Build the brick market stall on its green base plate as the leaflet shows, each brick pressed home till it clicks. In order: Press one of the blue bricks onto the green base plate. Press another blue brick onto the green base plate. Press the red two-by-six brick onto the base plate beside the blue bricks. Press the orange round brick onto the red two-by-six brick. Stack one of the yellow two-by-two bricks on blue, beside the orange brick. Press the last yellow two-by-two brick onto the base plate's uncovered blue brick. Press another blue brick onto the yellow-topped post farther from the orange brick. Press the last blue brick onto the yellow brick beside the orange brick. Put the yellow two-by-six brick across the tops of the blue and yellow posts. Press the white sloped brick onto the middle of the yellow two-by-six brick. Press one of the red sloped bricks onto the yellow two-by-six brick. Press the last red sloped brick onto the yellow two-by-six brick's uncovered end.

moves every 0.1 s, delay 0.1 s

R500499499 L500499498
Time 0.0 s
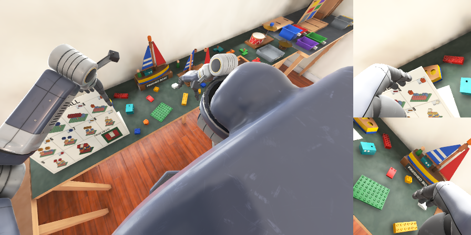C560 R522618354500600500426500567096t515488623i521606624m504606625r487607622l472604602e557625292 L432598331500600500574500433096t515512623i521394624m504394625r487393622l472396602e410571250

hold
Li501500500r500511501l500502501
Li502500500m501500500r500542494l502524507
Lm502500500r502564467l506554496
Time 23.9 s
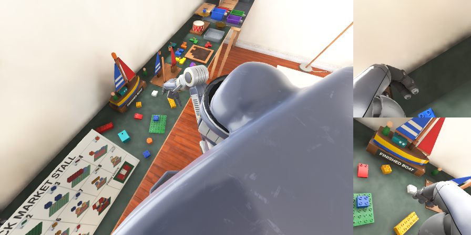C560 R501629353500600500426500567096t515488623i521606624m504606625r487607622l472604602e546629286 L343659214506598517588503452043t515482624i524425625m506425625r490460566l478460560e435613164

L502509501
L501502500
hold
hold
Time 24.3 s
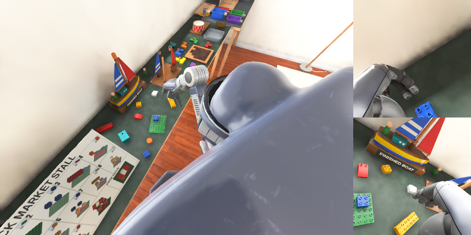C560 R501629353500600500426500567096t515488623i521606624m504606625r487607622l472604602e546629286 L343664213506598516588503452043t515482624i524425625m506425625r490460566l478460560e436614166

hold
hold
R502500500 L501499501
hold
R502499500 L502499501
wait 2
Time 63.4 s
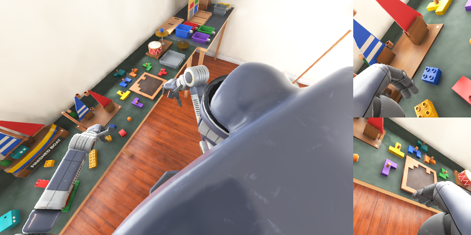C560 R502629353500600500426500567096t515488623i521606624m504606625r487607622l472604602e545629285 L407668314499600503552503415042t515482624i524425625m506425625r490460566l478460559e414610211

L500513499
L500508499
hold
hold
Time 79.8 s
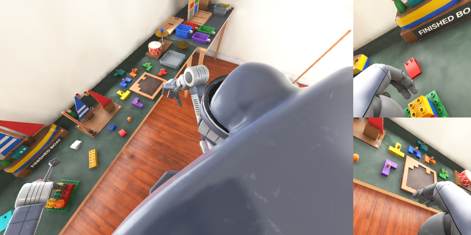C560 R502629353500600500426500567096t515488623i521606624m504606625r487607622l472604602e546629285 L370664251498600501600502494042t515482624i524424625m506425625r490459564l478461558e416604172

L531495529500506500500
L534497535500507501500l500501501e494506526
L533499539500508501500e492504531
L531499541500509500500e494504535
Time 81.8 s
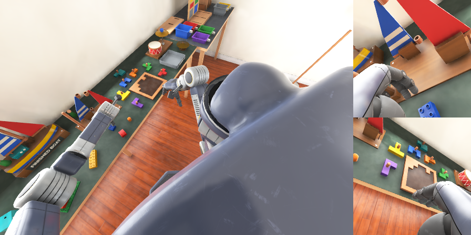C560 R502629352500600500426500567096t515488623i521606624m504606625r487607622l472604602e545629284 L408663332497600501595503470042t515482624i524424625m506425625r490459566l478461560e423597247

hold
hold
L500507498
L499515498
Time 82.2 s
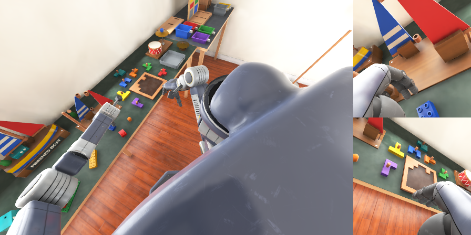C560 R502629352500600500426500567096t515488623i521606624m504606625r487607622l472604602e545629285 L409664332497600501595503470042t515482624i524424625m506425625r490459566l478461560e424597247

L499519498
L500517498
L500513498
L500508498
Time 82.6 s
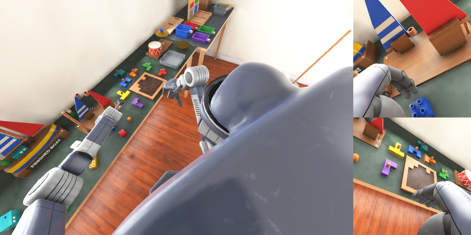C560 R502629353500600500426500567096t515488623i521606624m504606625r487607622l472604602e545629285 L408671332497600501595503470042t515482624i524424625m506425625r490459566l478461560e427599248

hold
hold
L500499499t500496500i500504500m500503500
Lt500488500i500512500m500511500
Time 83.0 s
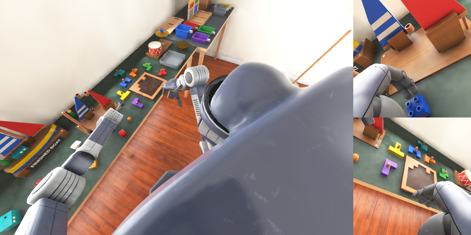C560 R502629353500600500426500567096t515488623i521606624m504606625r487607622l472604602e545629285 L408674332497600501595503470042t515482624i524424625m506425625r490459566l478461560e427600248

Li500512500m500511500
Lt500497500i500502500m500501500
Lt501484495i499506497m500505497r500500498l501499498
Lt503469488i498514495m500512494r500500497l501500497
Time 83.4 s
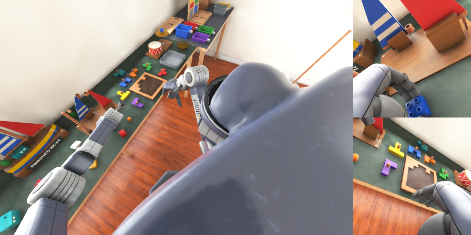C560 R502629353500600500426500567096t515488623i521606624m504606625r487607622l472604602e545629285 L408674332497600501595503470029t515476625i524432626m506431625r490459566l478461560e428600248

L500498498t504461483i497520493m499519492
L500492498r500500497l501500497e495496501
L501485499i497522493m499520492r500500497
L506477500500503500500l501500497
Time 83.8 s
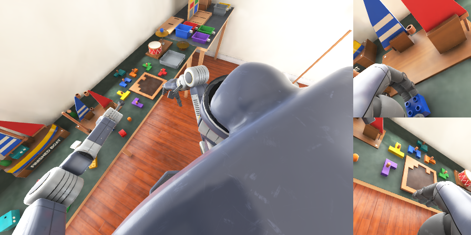C560 R502629352500600500426500567096t515488623i521606624m504606625r487607622l472604602e545629285 L408673332497600501595503470025t515472624i523432625m505432624r490459563l479461557e426599248

L510473500500507500500t504463483r500500497l500500498
L515471499500511500500
L517471498500513500500r500500497l500499498
L515474496500511500500
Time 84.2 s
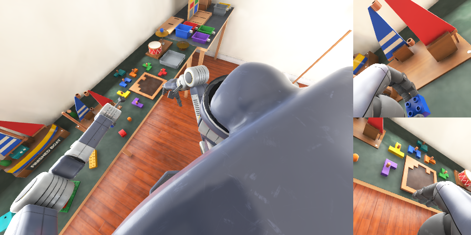C560 R502629352500600500426500567096t515488623i521606624m504606625r487607622l472604602e545629285 L414660332497600501591503458025t515472624i522432625m506432624r490460559l479461554e422598244

L512479495500508500500e490495495
L507488496r499499498l500499499
hold
hold
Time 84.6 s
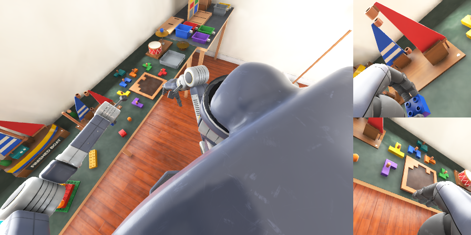C560 R502629353500600500426500567096t515488623i521606624m504606625r487607622l472604602e545629285 L418653331497600502586503450025t515472624i522432625m506432624r490459557l479460552e417596242

Lr500499499l500499499
L501499499 B500500501
B500502508
B500506520
B500511535
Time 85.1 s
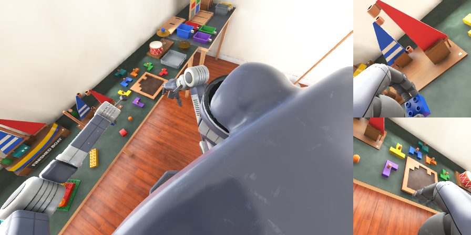C560 R501629352500600500426500567096t515488623i521606624m504606625r487607622l472604602e545629284 L418653331497600501587503450025t515472624i522432625m506432624r490458556l478458551e417596242

B500514548
B500517558
B500519565
L501499499 B500521570
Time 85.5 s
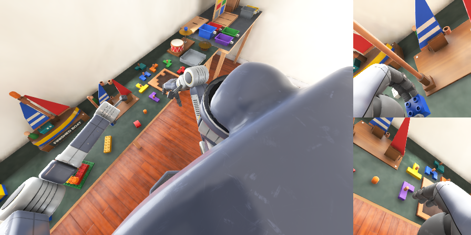C560 R501629352500600500426500567096t515488623i521606624m504606625r487607622l472604602e545629284 L418653331497600502587503450025t515472624i522432625m506432624r490458556l478458551e417596241

B500521572
B499520569
B499518564
B500516556
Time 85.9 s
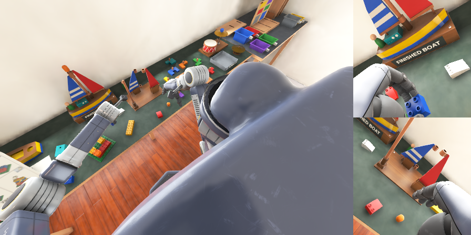C560 R502629352500600500426500567096t515488623i521606624m504606625r487607622l472604602e548629285 L418653331497600502587503450025t515472624i522432625m506432624r490458556l478458551e419596245

B500513545
B500510532
Lt503463483i499521493r500499499 B500505517
hold
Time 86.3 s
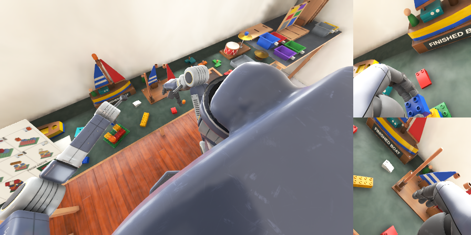C560 R502629353500600500426500567096t515488623i521606624m504606625r487607622l472604602e547629285 L418653331498600502587503450025t515472624i522432625m506432624r490458556l478458551e418596243

hold
L506502498500504501500 B500500500
L508504495500507500500
L504506495500505500500
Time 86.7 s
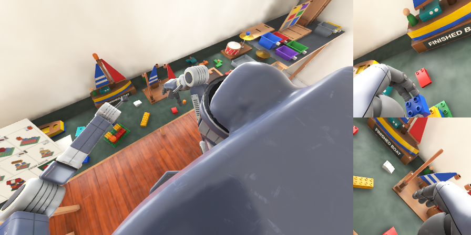C560 R501629352500600500426500567096t515488623i521606624m504606625r487607622l472604602e545629284 L419654330497600502584504446025t515472624i524433625m506432625r490457556l478458551e417597240

L501507497
L500505499
hold
hold
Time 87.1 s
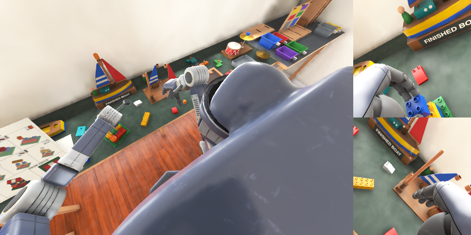C560 R502629353500600500426500567096t515488623i521606624m504606625r487607622l472604602e545629285 L420656330497600502583503444025t515472624i524433625m506432625r490457556l478458551e418598240

hold
L500499498
hold
L500501498500499499500
L500503498500498499500
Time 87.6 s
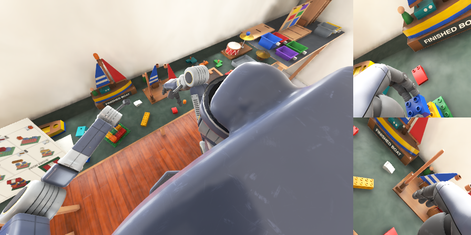C560 R502629353500600500426500567096t515488623i521606624m504606625r487607622l472604602e545629285 L420656330497600502583504444025t515472624i524433625m506432625r490457556l478458551e417598240

L500506498501498499500
L500509498
L500510498
L501508499
